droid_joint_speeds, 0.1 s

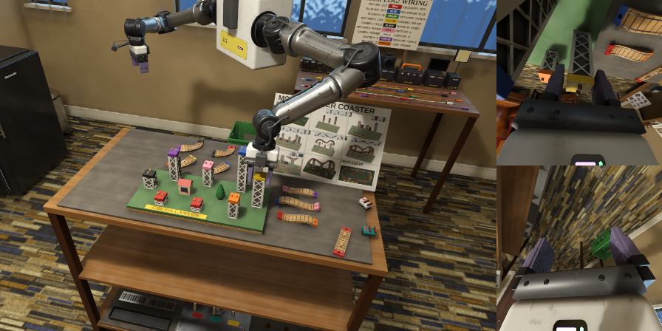R joints 35 66 -39 127 73 -100 50, 385 -339 208, 0 0 -100, 0 -100 0, 94. L joints 57 97 -86 114 69 -58 -109, 336 570 145, 14 14 -98, -72 70 0, 46. Torso joints 421. Base. Camera 858 1213 782, -48 -65 -58, -83 56 6

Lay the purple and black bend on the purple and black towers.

[0.00, 0.00, 0.00, 0.00, 0.00, 0.00, 0.00, 0.00, 0.10, 0.12, 0.19, 0.14, 0.16, -0.26, -0.08, 0.46, 0.000, 0.000, 0.000, 0.00]
